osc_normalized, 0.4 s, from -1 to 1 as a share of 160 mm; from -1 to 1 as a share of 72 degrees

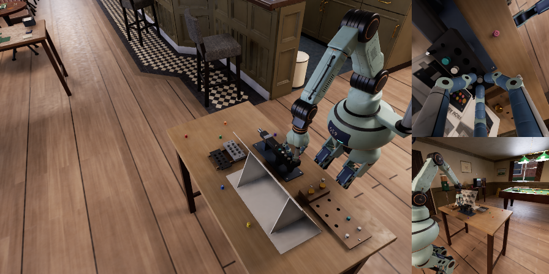R 431 103 106, 1 0 -100, -46 89 0, 17, tips 0 -17 146, 14 8 146, -15 8 146. Base. Camera 1058 739 1003, -24 -70 -67, -92 39 -8

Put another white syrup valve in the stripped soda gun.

[0.003, 0.137, 0.205, 0.000, -0.001, -0.020, 0.75, 0.000, 0.000, 0.000, 0.000, 0.000, 0.000, 0.000, 0.000, 0.000, 0.000, 0.000, 0.000]
